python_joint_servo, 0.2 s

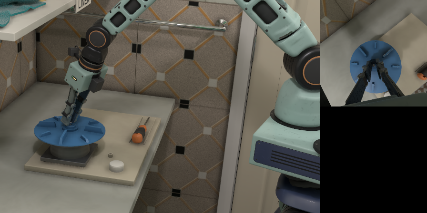R joints -33 42 -19 97 6 23 22, 624 162 137, 37 -4 -93, -10 -99 0, 17. Torso joints 423. Base. Camera -207 1276 752, 41 -83 -38, -88 -47 7
arm.servo_j([-0.579, 0.725, -0.324, 1.701, 0.103, 0.396, 0.386])
arm.gripper.move(0.017)
torso.move(0.423)
base.move(0.000, 0.000, 0.000)

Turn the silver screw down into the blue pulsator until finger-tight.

arm.servo_j([-0.251, 0.682, 0.009, 1.730, 0.050, 0.348, -0.082])
